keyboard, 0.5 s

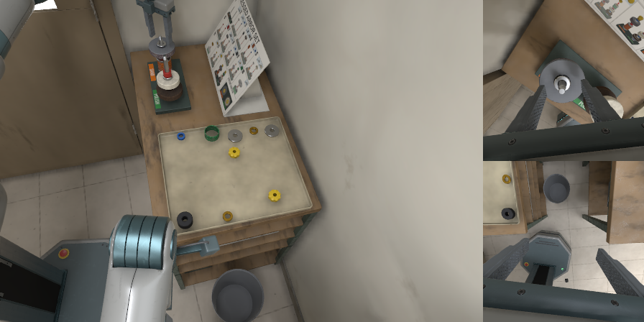R -91 678 122, 0 100 0, 7 0 -100, 128. L -239 826 1029, 0 100 0, 88 0 -47, 67. Base. Camera 1020, 7 85 51, 100 -8 0

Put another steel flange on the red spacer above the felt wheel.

L> d78 r14 s82 e2
